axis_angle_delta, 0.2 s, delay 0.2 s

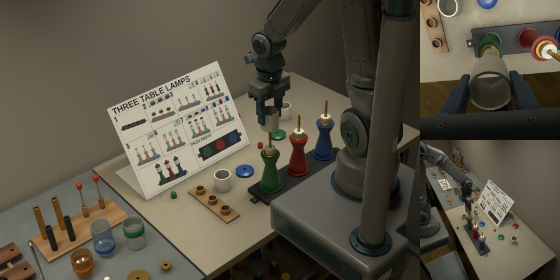R 379 18 1050, 0 1 -100, -1 -100 -1, 50. Base. Camera -582 909 1899, 67 -47 -57, -62 -78 -7

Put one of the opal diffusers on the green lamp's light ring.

position: -0.1 0.0 -6.0; gripper: 4.6
base: 0.0 0.0 0.0
